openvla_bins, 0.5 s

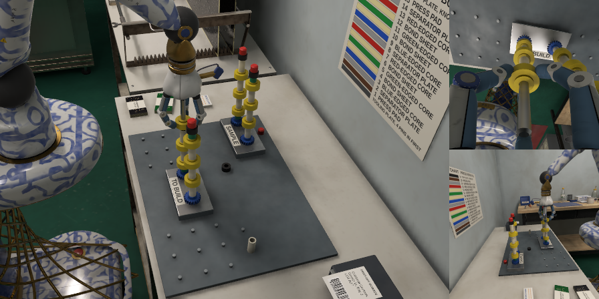R -100 -70 1099, -4 74 67, -6 67 -74, 33, tips 0 -24 146, 21 12 146, -22 12 146. Base. Camera 913, 4 -74 -67

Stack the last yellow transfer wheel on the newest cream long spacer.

128 130 130 128 128 128 33 128 126 129 131 129 130 126 130 130 128 128 128
